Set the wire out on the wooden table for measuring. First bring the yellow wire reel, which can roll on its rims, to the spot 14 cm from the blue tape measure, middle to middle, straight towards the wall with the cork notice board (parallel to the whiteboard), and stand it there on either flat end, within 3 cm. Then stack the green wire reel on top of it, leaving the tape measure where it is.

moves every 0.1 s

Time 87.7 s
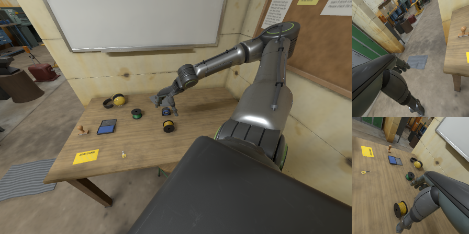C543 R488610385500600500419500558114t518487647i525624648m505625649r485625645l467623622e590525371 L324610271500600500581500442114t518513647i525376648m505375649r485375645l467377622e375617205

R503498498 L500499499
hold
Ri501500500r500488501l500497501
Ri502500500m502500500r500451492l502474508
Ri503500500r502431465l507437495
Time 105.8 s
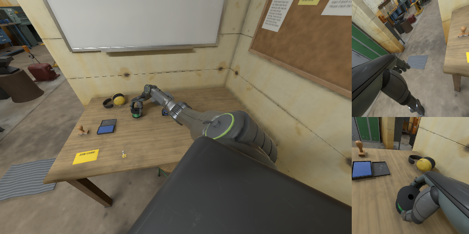C542 R423661441482595475418500557059t518516648i528593649m508593649r489548572l475548565e509609376 L326611272500600500582500442114t518513647i525376648m505375649r485375645l467377622e377618206

R519451501m499488497r499501497l500500497
R531447502r499501497l500501497
R544449504
R554454505r500501498
R561461506r500501498l500501499
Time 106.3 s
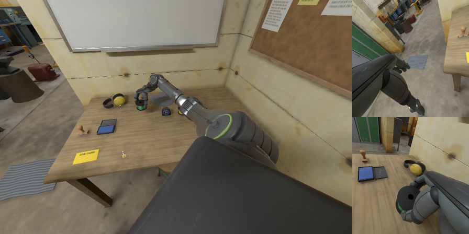C542 R438642443482595476418499558059t518516648i528593649m507593649r488549568l474549562e524605381 L326611272500600500582500442114t518513647i525376648m505375649r485375645l467377622e376618206

R565467506
R568473506r500502499l500501499
R569478507
R570483507
R571487508
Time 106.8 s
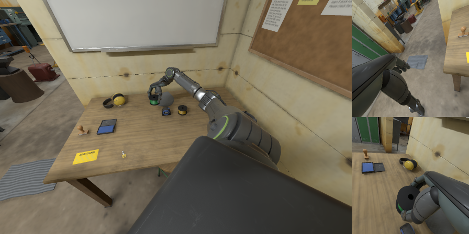C543 R461633444482595476419499558059t518516648i528593649m507593649r488551567l474550560e549597381 L325610270500600500581500442114t518513647i525376648m505375649r485375645l467377622e375617204

R572491508
R573494508
R572498507
R572502507
R570508507
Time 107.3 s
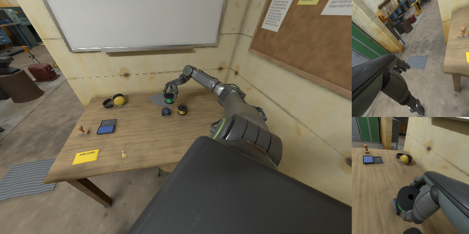C543 R493632448482595476418499558059t518516648i528593649m507593649r488551567l474550560e571587379 L325610270500600500581500442114t518513647i525376648m505375649r485375645l467377622e375617204

R568514507
R561519506
R551524505
R537525503
R523525502
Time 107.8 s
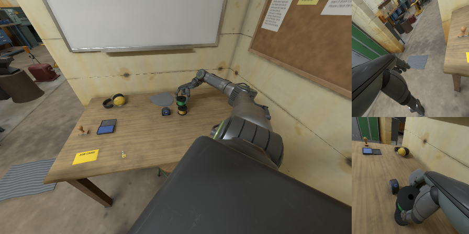C543 R513641450482595475418499558059t518516648i528593649m507593649r488551567l474550560e582583375 L324610270500600500581500442114t518513647i525376648m505375649r485375645l467377622e374617204

R512519500
R506510499
hold
hold
hold
hold
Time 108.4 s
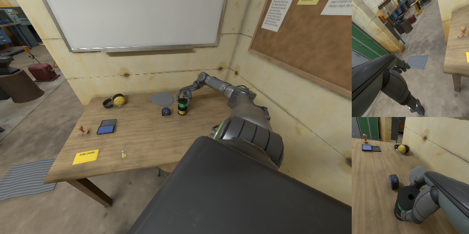C543 R516645451482595475418500558059t518516648i528593649m507593649r488551567l474550560e582586374 L324610270500600500581500442114t518513647i525376648m505375649r485375645l467377622e374617204

R500504498501500500500
R500510498502500501500
R500513498
R501512498502500501500
R501509498
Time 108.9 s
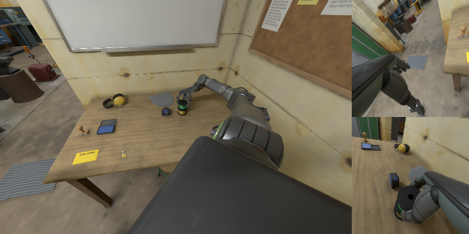C543 R516650451481595477418498558059t518516648i528593649m507593649r488551567l474550560e581588374 L324610270500600500582500442114t518513647i525376648m505375649r485375645l467377622e375617204

R501506498
R500503498
hold
hold
hold
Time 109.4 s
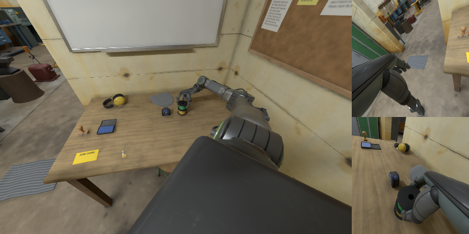C543 R516651451481596477418498558059t518516648i528593649m507593649r488551567l474550560e581590374 L324610271500600500582500442114t518513647i525376648m505375649r485375645l467377622e375617205

Rt500511499i500495500m500494499
Rt499500500i500499500m500500501
R501500498t500499500i500501500m500501500
R501499498
R501498498t500499500i500501500m500501499
R500495498i500501500m500501500
R500491498t500496500i500505500m500505500r500500501l500500501
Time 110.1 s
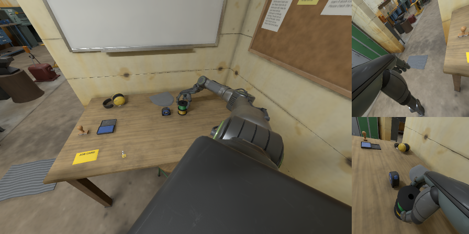C543 R516651451481596477418498558064t518514648i528596649m507595649r488551567l474550560e581589373 L324610271500600500581500442114t518513647i525376648m505375649r485375645l467377622e375617205

R500484499t500493500i500509500m500509500r500500504l500499502
R501473499t500491500i500511500m500511500r500499505l501497506
R503462498t500490500i500510500m500510500r500497507l500499504
R510450498t500490500i500510500m500510500r500499504l501499506
R517444497t500489500i500510500m500510500r500500502l501499505
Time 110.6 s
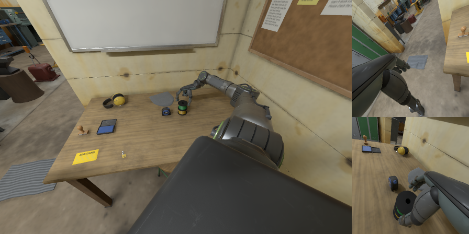C543 R517641451481596478418497558092t518501648i528611649m507611649r488549574l474548567e585582374 L324610270500600500581500442114t518513647i525376648m505375649r485375645l467377622e375617204

R526444496t500489500i500510500m500511500r500500502
R531449495i500504501m500508500r500500502
R533458495i500503500r500500502l500500501
R530467495t500499500r500499502
R521478496
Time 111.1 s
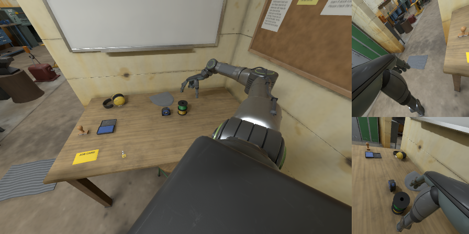C543 R528622450481596478419497558114t518489648i528621649m507622649r488549577l475547571e594562372 L324610270500600500582500442114t518513647i525376648m505375649r485375645l467377622e374617205

Ri500501500
hold
hold
hold
hold
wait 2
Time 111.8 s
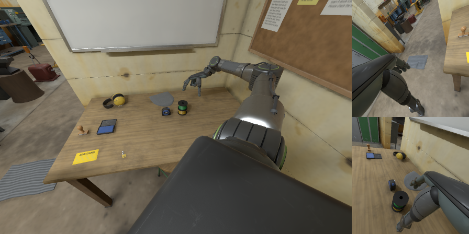C543 R530619449481596477418497558114t518489648i528622649m507622649r489548578l474547571e596558372 L324610271500600500582500442114t518513647i525376648m505375649r485375645l467377622e374617205

hold
R501498497
hold
hold
hold
hold
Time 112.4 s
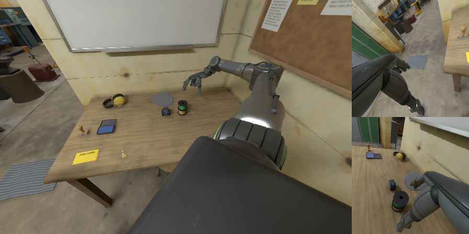C543 R530619449481596478418497558114t518489648i528622649m507622649r489548578l474547571e596557372 L324610271500600500582500442114t518513647i525376648m505375649r485375645l467377622e374617205

hold
hold
hold
hold
hold
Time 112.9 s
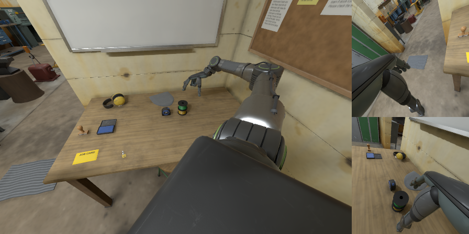C543 R530619449481596477418497558114t518489648i528622649m507622649r489548578l474547571e596557372 L324610271500600500582500442114t518513647i525376648m505375649r485375645l467377622e374617205

done
